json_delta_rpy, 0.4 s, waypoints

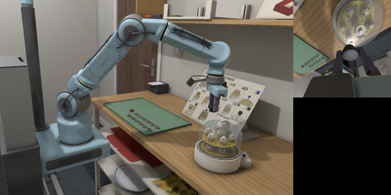R 490 -384 224, 0 1 -100, -45 -89 -1, 36. Base. Camera -208 -975 514, 53 80 -30, 84 -54 4

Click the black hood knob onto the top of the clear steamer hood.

{"arm": {"position": {"x": 7.9, "y": -43.1, "z": -8.0}, "rotation": {"roll": -0.2, "pitch": -0.1, "yaw": -0.5}, "grip": 0.37}, "base": {"forward": 0.0, "left": -0.6, "turn_left": 0.0}}
